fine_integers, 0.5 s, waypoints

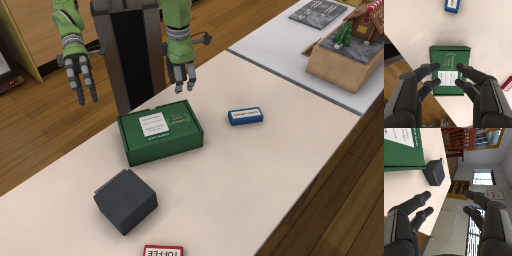R 467 -168 1038, 94 7 -35, 34 2 94, 64, tips 19 -40 146, 18 40 146, -18 40 147, -18 -39 147. L 486 98 1026, 3 0 -100, 100 7 3, 30, tips 18 23 146, 18 -23 146, -18 -23 147, -18 23 147. Base. Camera 1140 -45 1570, -65 17 -74, 26 96 -1
46709,-16845,103756,14190,15301,10715,6390,1862,-4032,14610,1842,3958,14633,-1842,3967,14657,-1842,-3949,14660,48595,9762,102615,21255,22845,288,3011,1806,2306,14639,1842,-2305,14634,-1842,-2263,14657,-1842,2260,14659,0,0,0

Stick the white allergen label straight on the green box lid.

done
